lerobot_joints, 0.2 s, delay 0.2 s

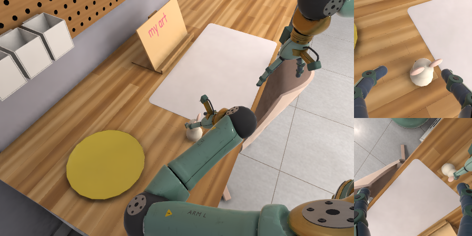R joints 110 20 -85 102 105 -96 -7, 358 8 287, 0 0 -100, 0 100 0, 83, tips 0 -50 96, 0 49 97. L joints 43 45 -57 128 12 -97 167, 415 162 126, 67 21 -71, 30 -95 0, 54, tips 0 34 97, 0 -31 97. Torso joints 334. Camera 73 347 627, 57 -21 -79, -31 -95 3
{"right_j1.pos": 109.9, "right_j2.pos": 20.1, "right_j3.pos": -85.4, "right_j4.pos": 102.0, "right_j5.pos": 105.2, "right_j6.pos": -96.4, "right_j7.pos": -6.8, "right_grip.pos": 100, "right_thumb_x.pos": 0.0, "right_thumb_y.pos": -49.5, "right_thumb_z.pos": 96.5, "right_index_x.pos": 0.0, "right_index_y.pos": 49.0, "right_index_z.pos": 96.9, "left_j1.pos": 43.4, "left_j2.pos": 45.4, "left_j3.pos": -57.1, "left_j4.pos": 128.1, "left_j5.pos": 12.1, "left_j6.pos": -96.5, "left_j7.pos": 167.3, "left_grip.pos": 65, "left_thumb_x.pos": 0.0, "left_thumb_y.pos": 33.9, "left_thumb_z.pos": 96.7, "left_index_x.pos": 0.0, "left_index_y.pos": -30.6, "left_index_z.pos": 96.9, "t1.pos": 334.5}

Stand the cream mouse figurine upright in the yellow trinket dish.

{"right_j1.pos": 110.0, "right_j2.pos": 20.2, "right_j3.pos": -85.4, "right_j4.pos": 102.1, "right_j5.pos": 105.2, "right_j6.pos": -96.4, "right_j7.pos": -6.7, "right_grip.pos": 100, "right_thumb_x.pos": 0.0, "right_thumb_y.pos": -49.5, "right_thumb_z.pos": 96.5, "right_index_x.pos": 0.0, "right_index_y.pos": 49.0, "right_index_z.pos": 96.9, "left_j1.pos": 31.4, "left_j2.pos": 36.0, "left_j3.pos": -51.4, "left_j4.pos": 121.8, "left_j5.pos": -0.2, "left_j6.pos": -93.2, "left_j7.pos": 161.3, "left_grip.pos": 73, "left_thumb_x.pos": 0.0, "left_thumb_y.pos": 36.7, "left_thumb_z.pos": 96.3, "left_index_x.pos": 0.0, "left_index_y.pos": -35.8, "left_index_z.pos": 96.3, "t1.pos": 334.4}
